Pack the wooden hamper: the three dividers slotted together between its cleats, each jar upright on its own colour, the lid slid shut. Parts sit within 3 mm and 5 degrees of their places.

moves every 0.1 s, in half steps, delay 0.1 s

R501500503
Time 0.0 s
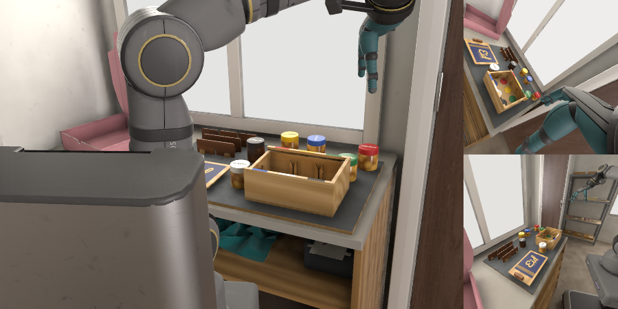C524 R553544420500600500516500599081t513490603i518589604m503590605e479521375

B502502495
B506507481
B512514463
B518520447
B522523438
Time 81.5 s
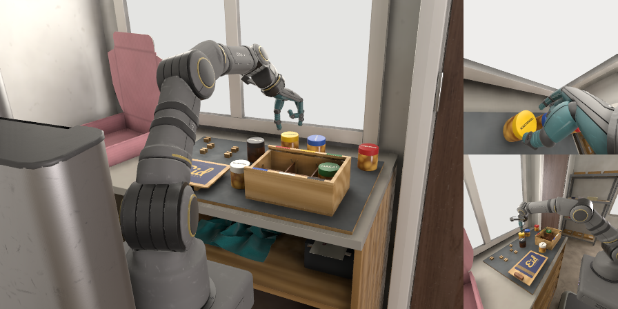C524 R535601529501600500594499535033t513508604i513570605m505536562e478546446

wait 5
R500514500t500498500i500503500
R500530500499500502500t500497500i500504500
R500542500t500497500
R500540500
R500528500
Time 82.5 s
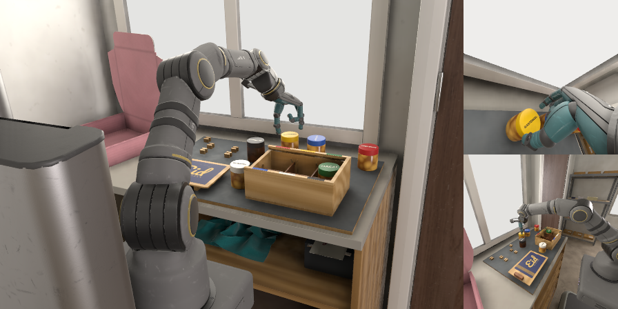C524 R535605529500600500594500535037t512506604i513573605m505536562e478547447

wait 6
R501498498
hold
hold
hold
Rt500504500i500498500
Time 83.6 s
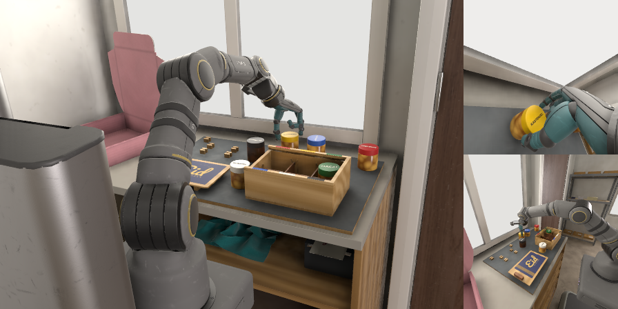C524 R535608529500600500594500535037t512505604i513574605m505536562e478548447

Rt500506500i500495500
hold
Rt500505500i500495500
Rt500504500i500495500
Ri500495500
Rt500502500i500497500
Rt501506499i501494499m500500498
R503496499t501508499i501493499m500500497
R503480499t501509499i501491499
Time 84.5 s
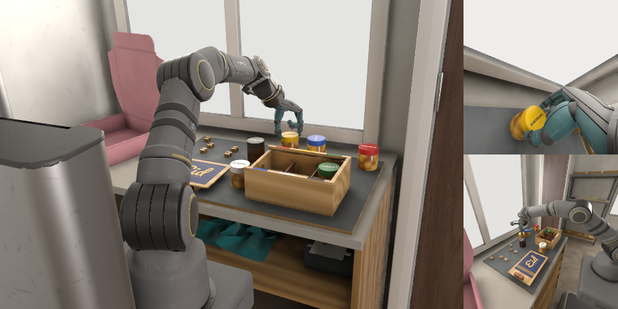C524 R535608529500600500594500535028t512511604i512568605m505537562e478548447

R502458496500504500500m500500497
R502426486500508500500m500500497
R502402468500514500500
R503392441502516501500
R502400415500518500500m500500497
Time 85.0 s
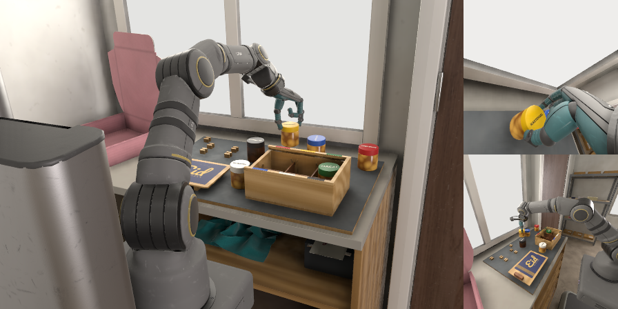C524 R535598527500600500595500531028t513512604i513567605m505537557e478545445

R504424389500518500500
R504448374500518500500
R504472363500518500500m500501498
R505488360499518502500
R504502363497518501500
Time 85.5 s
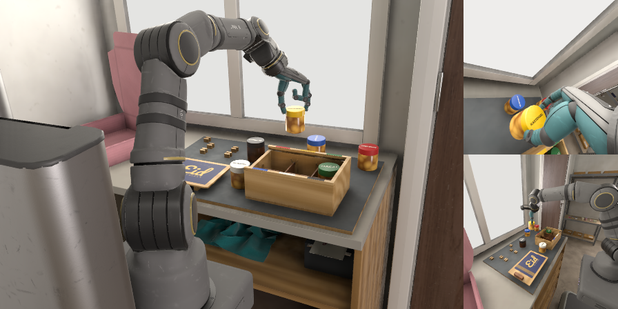C524 R536583505500600501598499519028t513512604i513567605m505537554e473530428

R504512372497518501500
R502520399497514501500
R502524432499510502500
R502520464
hold
